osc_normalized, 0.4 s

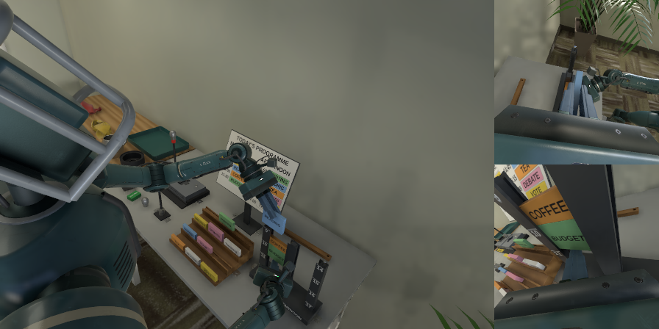R 564 37 109, 58 73 -37, 70 -68 -23, 0. L 552 62 321, 21 -72 -66, -96 -28 0, 11. Base. Camera 135 -445 897, 44 72 -54, 87 -48 6

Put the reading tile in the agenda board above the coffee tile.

[0.000, 0.000, 0.000, 0.000, 0.000, 0.000, 0.98, 0.018, -0.101, -0.020, 0.000, 0.000, 0.000, 1.00, 0.000, 0.000, 0.000]
